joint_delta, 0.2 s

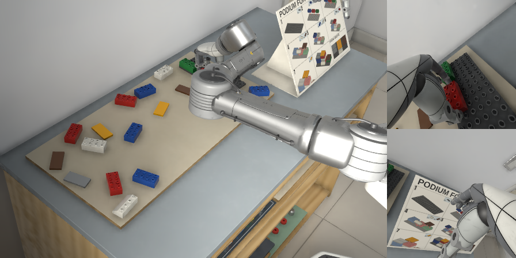R joints 84 60 -41 101 -108 100 -128, 608 -178 300, 0 0 -100, 100 0 0, 104, tips 9 -10 133, 25 112 135, 7 113 135, -11 113 131. L joints 76 43 -78 91 47 -77 88, 775 147 39, 1 1 -100, -96 -30 -1, 38, tips 12 -12 134, 16 -85 135, 7 -48 68, -11 -47 60. Torso joints 572. Base. Camera -295 985 979, 60 -45 -66, -54 -84 9

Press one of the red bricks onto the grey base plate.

R500498499496499499497500 L490495497492494508500485t503464492i504533492m500500500r500501500 B500500500
